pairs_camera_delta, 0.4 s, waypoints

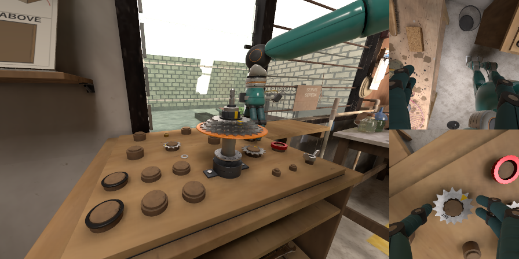R 193 9 467, 0 97 25, -6 25 -97, 73, tips 0 -46 145, 12 45 147, -12 44 147. L -419 -147 -147, 0 96 27, 87 -14 48, 126, tips 0 75 145, 12 -74 147, -12 -74 147. Base. Head -30 16. Camera 179, 0 -96 -27

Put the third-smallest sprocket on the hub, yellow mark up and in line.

R: position x=+0 y=+0 z=+0 rotation rx=+0.1 ry=+0.1 rz=-0.4 grip=-10 thumb thumb_x=+0 thumb_y=+5 thumb_z=+0 index index_x=+0 index_y=-5 index_z=+0 middle middle_x=+0 middle_y=-4 middle_z=+0 | L: position x=+0 y=+0 z=+0 | base forward=+0 left=+0 turn_left=+0.0
